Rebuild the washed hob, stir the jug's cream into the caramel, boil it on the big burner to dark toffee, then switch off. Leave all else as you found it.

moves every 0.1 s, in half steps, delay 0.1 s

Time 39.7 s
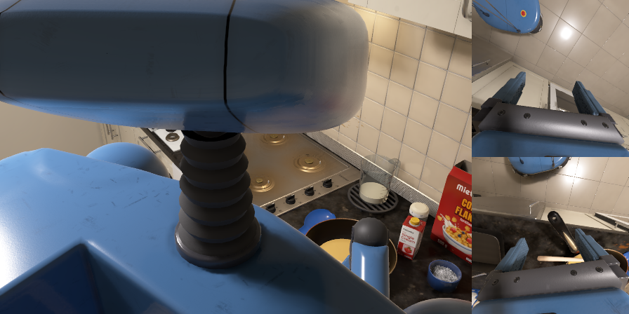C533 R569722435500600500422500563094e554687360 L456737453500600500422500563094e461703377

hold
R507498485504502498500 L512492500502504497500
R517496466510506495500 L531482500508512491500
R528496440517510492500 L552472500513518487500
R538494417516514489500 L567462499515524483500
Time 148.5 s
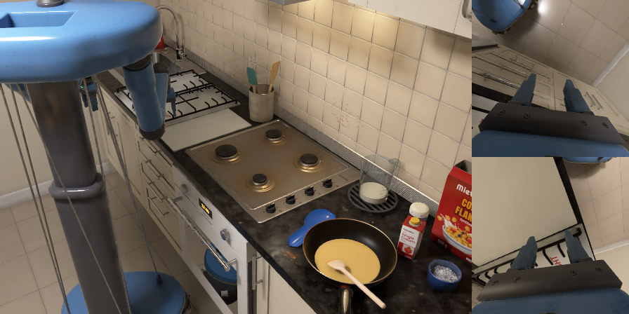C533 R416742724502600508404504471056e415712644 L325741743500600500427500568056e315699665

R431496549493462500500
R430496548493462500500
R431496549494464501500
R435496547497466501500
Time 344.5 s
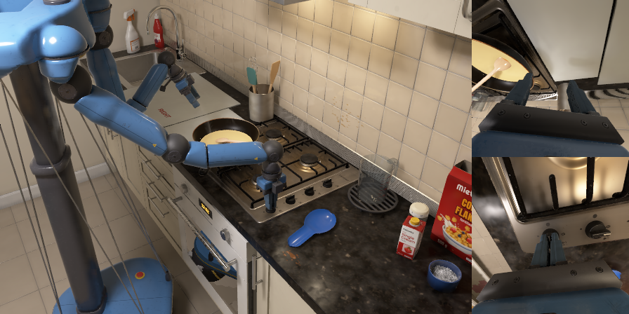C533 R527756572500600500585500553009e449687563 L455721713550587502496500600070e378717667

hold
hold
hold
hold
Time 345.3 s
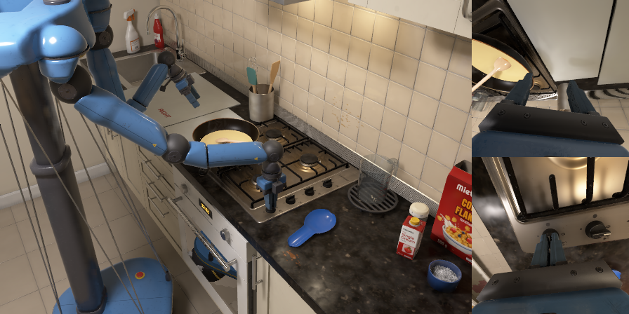C533 R527756572500600500585500553009e449687563 L455721713550587502496500600070e378717667

hold
hold
hold
hold
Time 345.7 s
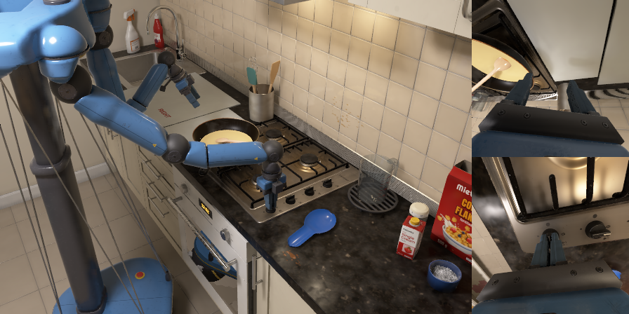C533 R527756572500600500585500553009e449687563 L455721713550587502496500600070e378717667

hold
hold
hold
hold
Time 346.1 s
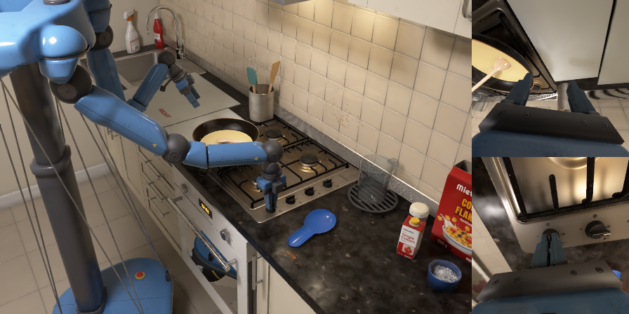C533 R527756572500600500585500553009e449687563 L455721713550587502496500600070e378717667

hold
hold
hold
hold
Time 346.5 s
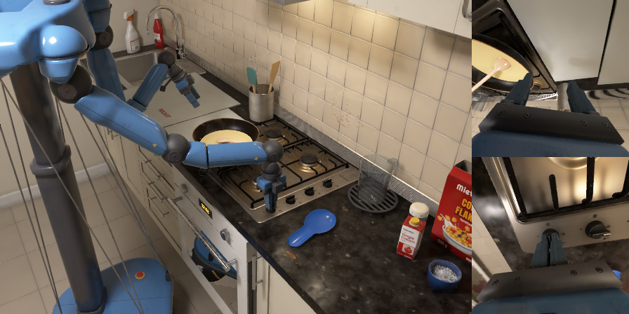C533 R527756572500600500585500553009e449687563 L455721713550587502496500600070e378717667

hold
hold
hold
hold
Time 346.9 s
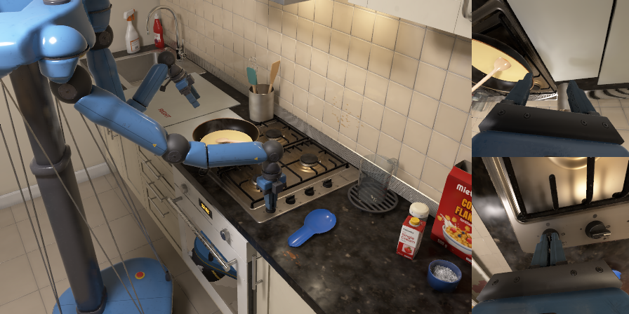C533 R527756572500600500585500553009e449687563 L455721713550587502496500600070e378717667

hold
hold
hold
hold
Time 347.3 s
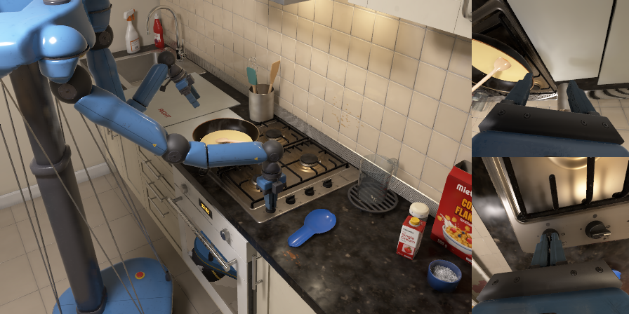C533 R527756572500600500585500553009e449687563 L455721713550587502496500600070e378717667

hold
hold
hold
hold
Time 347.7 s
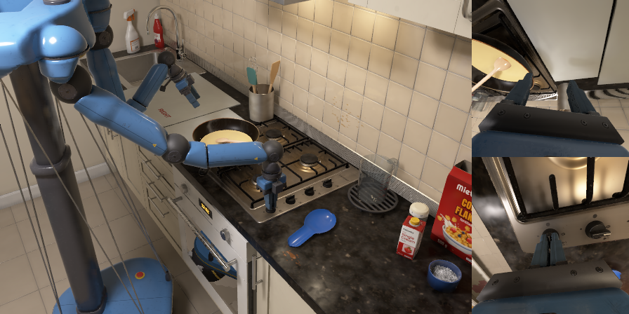C533 R527756572500600500585500553009e449687563 L455721713550587502496500600070e378717667

hold
hold
hold
hold
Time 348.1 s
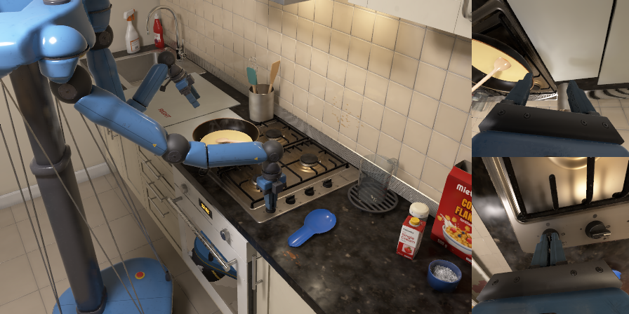C533 R527756572500600500585500553009e449687563 L455721713550587502496500600070e378717667

hold
hold
hold
hold
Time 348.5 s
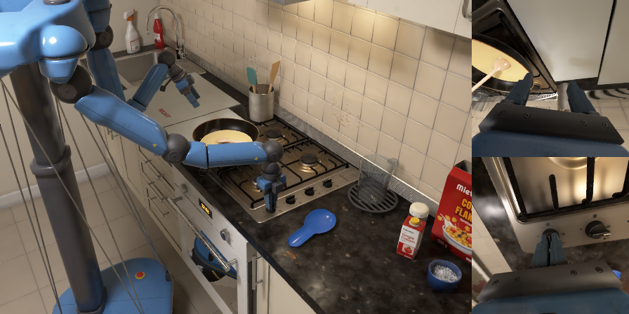C533 R527756572500600500585500553009e449687563 L455721713550587502496500600070e378717667

hold
hold
hold
hold
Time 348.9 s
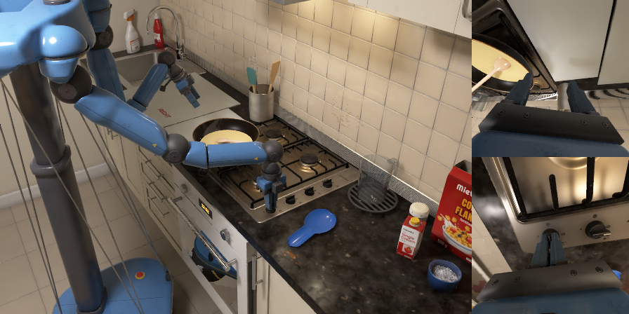C533 R527756572500600500585500553009e449687563 L455721713550587502496500600070e378717667

hold
hold
hold
hold
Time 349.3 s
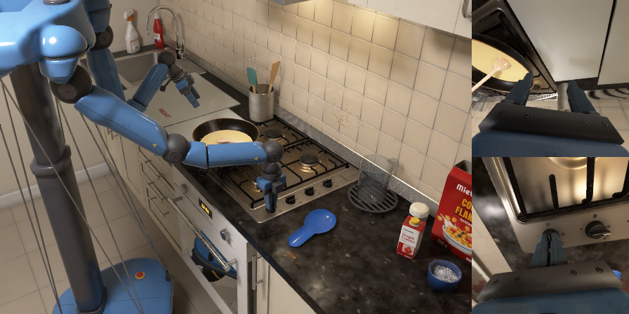C533 R527756572500600500585500553009e449687563 L455721713550587502496500600070e378717667

hold
hold
hold
hold
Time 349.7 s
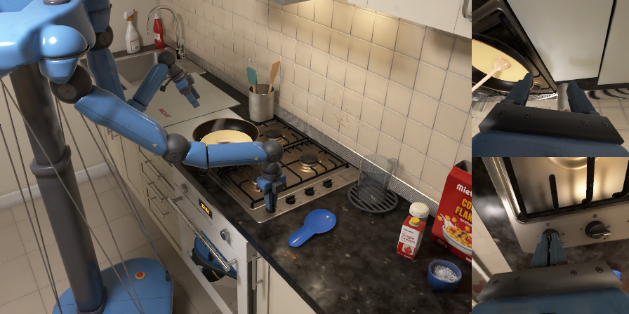C533 R527756572500600500585500553009e449687563 L455721713550587502496500600070e378717667

hold
hold
hold
hold
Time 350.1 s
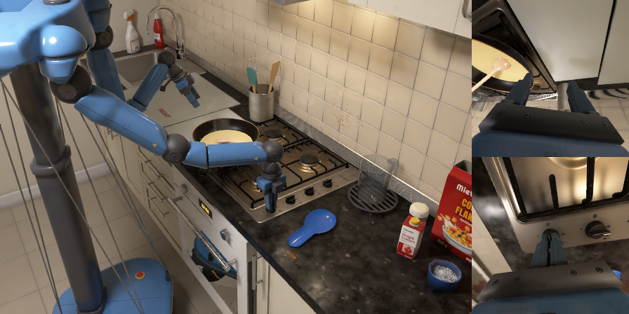C533 R527756572500600500585500553009e449687563 L455721713550587502496500600070e378717667

hold
hold
hold
hold
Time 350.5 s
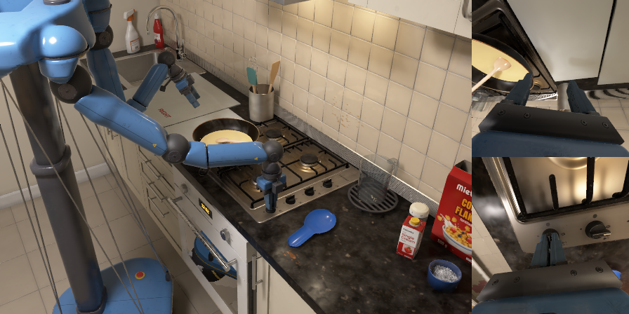C533 R527756572500600500585500553009e449687563 L455721713550587502496500600070e378717667

hold
hold
hold
hold
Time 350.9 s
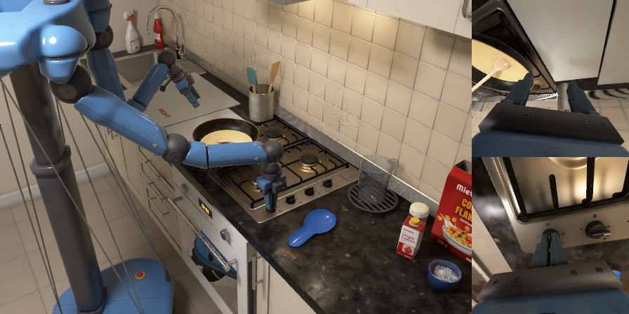C533 R527756572500600500585500553009e449687563 L455721713550587502496500600070e378717667

hold
hold
hold
hold
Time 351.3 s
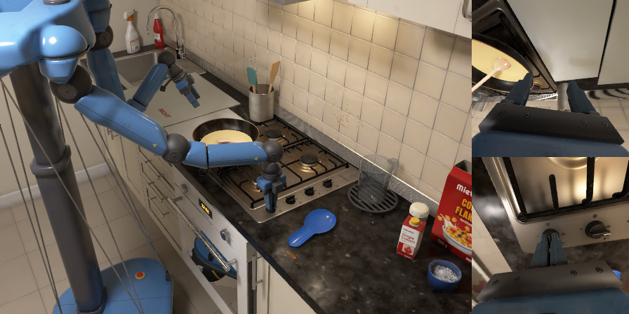C533 R527756572500600500585500553009e449687563 L455721713550587502496500600070e378717667

hold
hold
hold
hold
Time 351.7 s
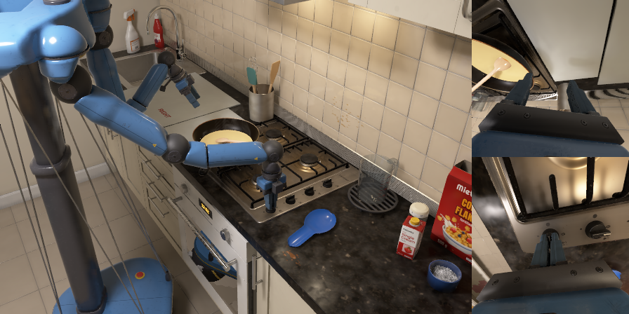C533 R527756572500600500585500553009e449687563 L455721713550587502496500600070e378717667

hold
hold
hold
hold
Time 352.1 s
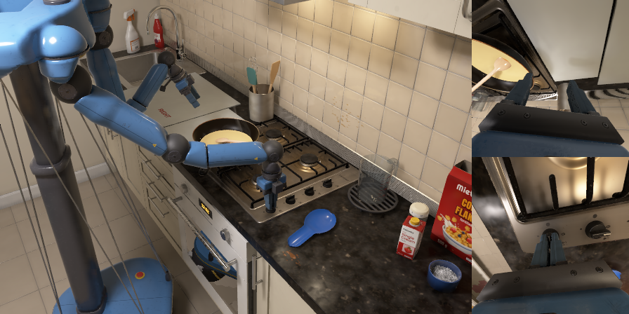C533 R527756572500600500585500553009e449687563 L455721713550587502496500600070e378717667

hold
hold
hold
hold
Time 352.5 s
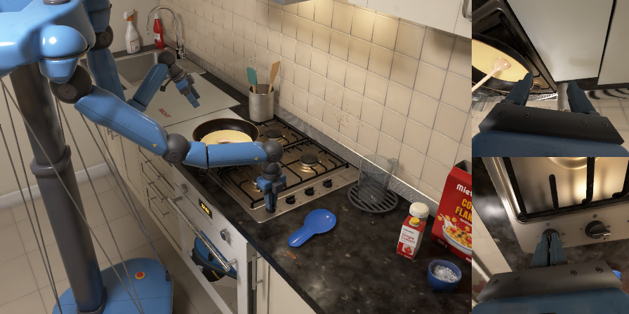C533 R527756572500600500585500553009e449687563 L455721713550587502496500600070e378717667

hold
hold
hold
hold
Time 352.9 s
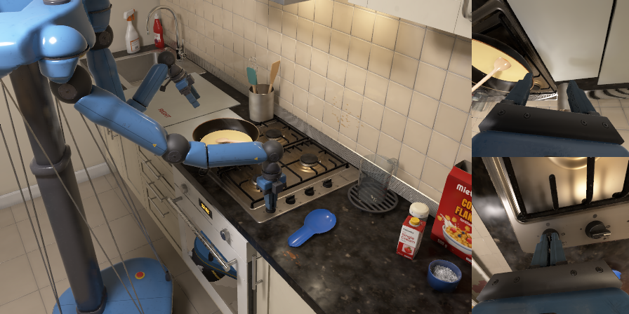C533 R527756572500600500585500553009e449687563 L455721713550587502496500600070e378717667

hold
hold
hold
hold
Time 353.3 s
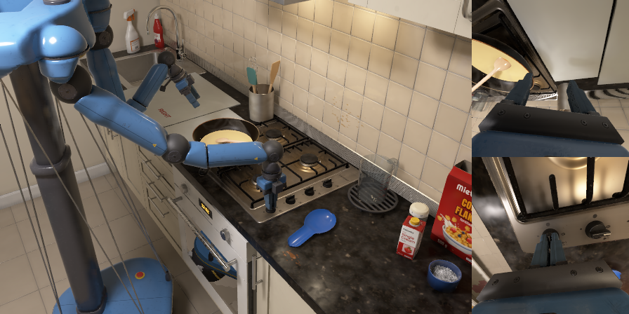C533 R527756572500600500585500553009e449687563 L455721713550587502496500600070e378717667

hold
hold
hold
hold
